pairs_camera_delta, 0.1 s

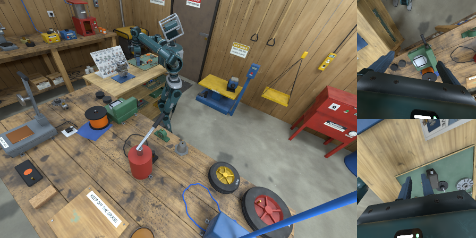R -572 -838 2011, -12 71 69, -72 -54 44, 25. L -327 -468 1199, -12 71 69, 25 70 -67, 110. Base. Camera 1887, 12 -71 -69

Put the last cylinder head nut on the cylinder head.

R: position x=+15 y=-15 z=+38 rotation rx=+2.2 ry=-14.0 rz=-13.3 | L: position x=+0 y=+0 z=+0 | base forward=+0 left=+0 turn_left=+0.0
